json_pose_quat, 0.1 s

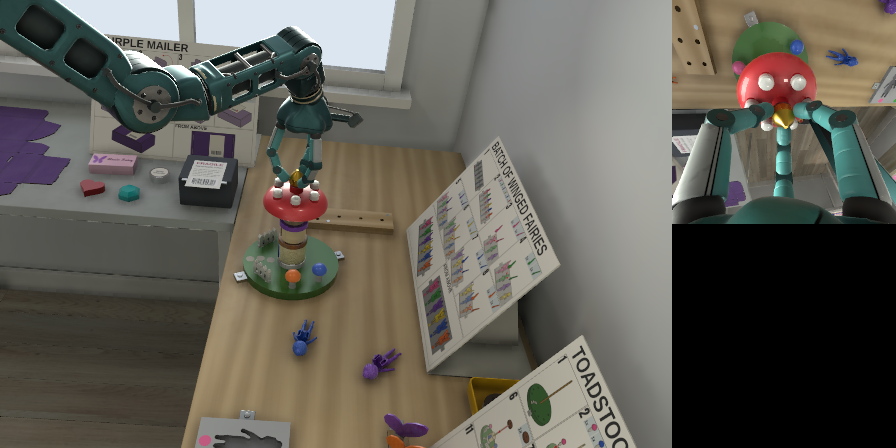R 600 -86 223, -17 -4 -98, -95 -24 18, 26, tips 0 -23 152, 19 11 152, -17 10 152. Base. Camera -110 -695 785, 66 47 -58, 63 -77 10
{"arm": {"position": [0.600, -0.086, 0.223], "rotation": [0.070, 0.785, -0.613, -0.054], "gripper": 0.026, "thumb": [0.000, -0.023, 0.152], "index": [0.019, 0.011, 0.152], "middle": [-0.017, 0.010, 0.152]}, "base": [0.000, 0.000, 0.000]}

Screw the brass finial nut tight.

{"arm": {"position": [0.601, -0.086, 0.225], "rotation": [0.077, 0.896, -0.436, -0.035], "gripper": 0.028, "thumb": [0.000, -0.023, 0.151], "index": [0.019, 0.011, 0.151], "middle": [-0.018, 0.010, 0.151]}}
